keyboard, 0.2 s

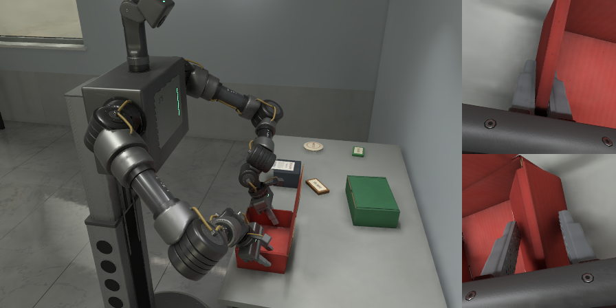R 103 877 988, 57 79 25, -21 42 -88, 43. L 149 903 1210, 46 88 -9, -21 0 -98, 9. Base. Camera 935, -1 46 89, 100 2 0

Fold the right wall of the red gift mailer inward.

R> a1 f8 s1 k10 j2 x10 L> x9
